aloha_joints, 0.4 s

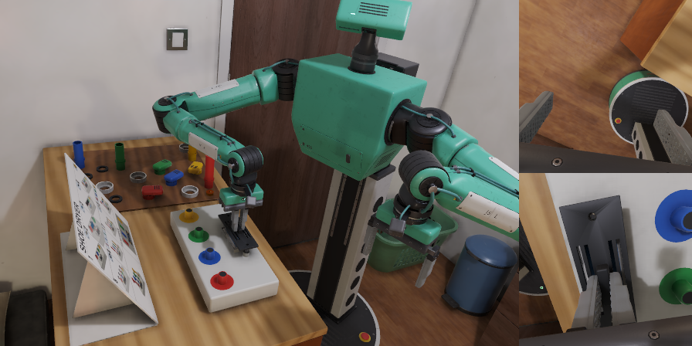R joints 73 27 -87 116 74 -93 18, 454 -45 109, -1 -1 -100, 94 -35 0, 11. L joints 60 73 -43 121 92 -110 45, 454 398 280, 0 0 -100, 0 -100 0, 110. Torso joints 676. Base. Camera 1152 627 833, -65 -58 -49, -70 70 11
[1.053, 1.274, -0.755, 2.115, 1.606, -1.920, 0.786, 1.00, 1.268, 0.468, -1.513, 2.020, 1.294, -1.628, 0.323, 0.10, 0.676, 0.000, 0.000, 0.000]

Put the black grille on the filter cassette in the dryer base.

[1.052, 1.274, -0.755, 2.115, 1.606, -1.920, 0.786, 1.00, 1.257, 0.467, -1.522, 2.014, 1.279, -1.619, 0.319, 0.00, 0.676, 0.000, 0.000, 0.000]
